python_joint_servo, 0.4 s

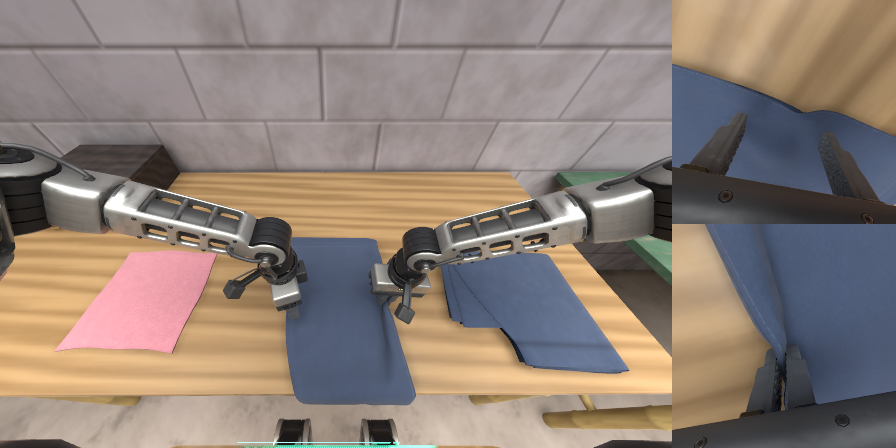R joints 84 36 -123 113 -110 50 83, 340 -113 818, -1 16 -99, 0 99 16, 7. L joints 83 32 -117 115 -109 66 18, 334 103 847, 0 0 -100, 95 32 0, 70. Torso joints 464. Base. Head 0 48. Camera 118 0 1335, 67 0 -74, 0 -100 0
right.servo_j([1.464, 0.633, -2.155, 1.965, -1.914, 0.864, 1.442])
right.gripper.move(0.007)
left.servo_j([1.457, 0.552, -2.034, 2.009, -1.904, 1.149, 0.310])
left.gripper.move(0.070)
torso.move(0.464)
base.move(0.000, 0.000, 0.000)
head.move(0.001, 0.839)

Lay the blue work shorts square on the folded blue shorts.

right.servo_j([1.460, 0.630, -2.156, 1.961, -1.919, 0.862, 1.445])
right.gripper.move(0.005)
left.servo_j([1.492, 0.534, -2.073, 2.009, -1.889, 1.117, 0.047])
left.gripper.move(0.078)
